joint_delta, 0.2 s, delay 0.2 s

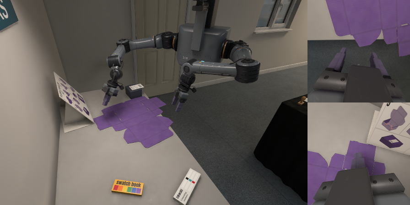R joints 73 61 -80 97 -63 -31 116, 598 -397 155, 51 -14 -85, -4 -99 14, 0. L joints 91 20 -101 124 -71 -19 145, 360 6 146, 19 -20 -96, -72 -70 0, 70. Torso joints 411. Base. Camera 1201 343 760, -72 -43 -55, -53 85 2

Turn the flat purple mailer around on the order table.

R541455460440465553260500 L540280456392499618654431 T501 B500500500
